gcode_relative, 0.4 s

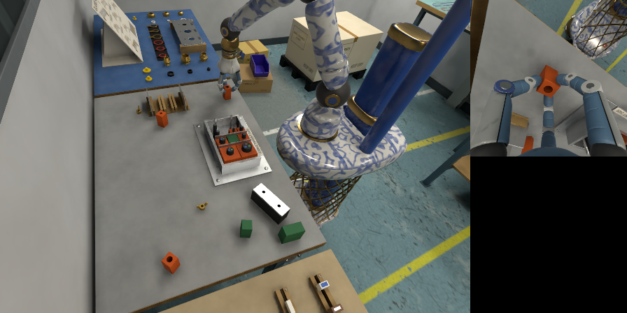R 332 -315 56, 0 -1 -100, -6 100 -1, 29, tips 0 -21 146, 20 11 146, -21 11 146. Base. Camera 653 561 705, -26 -59 -77, -94 33 7

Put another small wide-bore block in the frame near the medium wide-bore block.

G91 G1 X0.6 Y0.4 Z28.9 A0.0 B0.0 C0.0 S14.0
M100 (middle) -0.2 1.1 0.2
